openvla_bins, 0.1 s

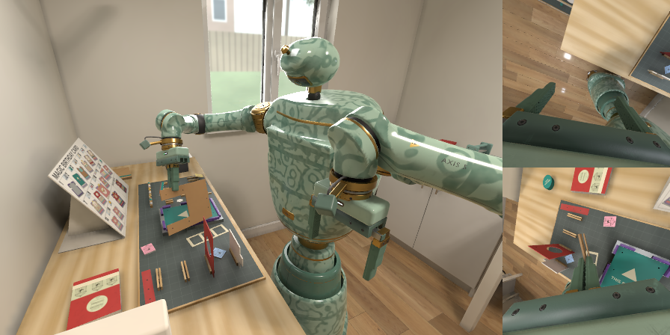R -246 63 769, 8 99 -9, -81 12 58, 2. L 159 148 438, 0 92 39, -55 -33 76, 110. Base. Camera 555, 1 -92 -39

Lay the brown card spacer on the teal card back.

125 126 138 124 142 126 0 128 128 128 128 128 128 255 128 128 128
